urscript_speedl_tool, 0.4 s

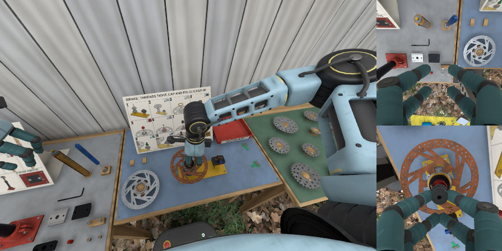R 22 473 245, 0 100 0, 7 0 100, 15, tips 19 -15 130, 19 16 131, -19 5 127, -19 -5 127. L -410 303 157, 0 100 0, 98 0 21, 24, tips 19 20 131, 19 -20 131, -19 -20 131, -19 20 131. Base. Camera 1402, 0 76 66, 100 0 0

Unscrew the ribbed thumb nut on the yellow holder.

speedl(in_tool([0.014, 0.034, 0.000, 0.00, 0.00, -2.06]), a=5) # right
rq_move(255) # right
set_thumb([0.000, -0.003, 0.001]) # right
set_index([0.000, 0.000, 0.000]) # right
set_middle([0.000, 0.003, 0.002]) # right
set_ring([0.000, -0.003, 0.002]) # right
speedl(in_tool([0.000, 0.001, 0.000, 0.00, 0.00, 0.00]), a=5) # left
rq_move(201) # left
set_thumb([0.000, 0.000, 0.000]) # left
set_index([0.000, 0.000, 0.000]) # left
set_middle([0.000, 0.000, 0.000]) # left
set_ring([0.000, 0.000, 0.000]) # left
set_base([0.000, 0.000, 0.000])
